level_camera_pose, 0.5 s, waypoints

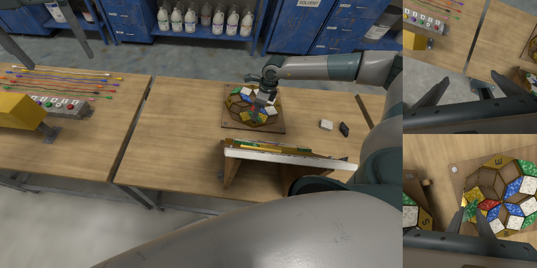R 261 653 532, 0 100 0, 47 0 88, 36. L -358 265 401, 0 100 0, 94 0 34, 128. Base. Head -20 57. Camera 734, 0 84 54, 100 0 0
R565663383500600500547500588036 L411566350500600500594500534128 B500500500 E500500

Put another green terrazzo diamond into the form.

R545666392500600501549500587026 L410566350500600500594500534128
